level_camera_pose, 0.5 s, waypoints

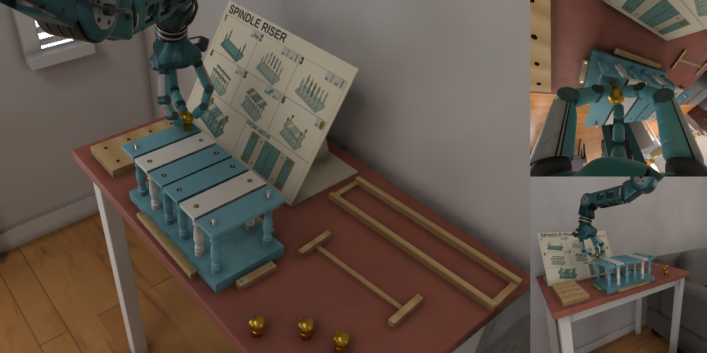R -142 598 952, 19 93 -33, 46 -38 -80, 28, tips 0 -21 150, 13 8 148, -26 15 154. Base. Camera 763, 1 62 78, 100 -1 0
R464649488519593467546462420028t500500500i500500500m500500500 B500500500

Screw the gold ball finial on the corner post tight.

R464650487520593468549462421028t500496502i506504504m508495498 B500500499
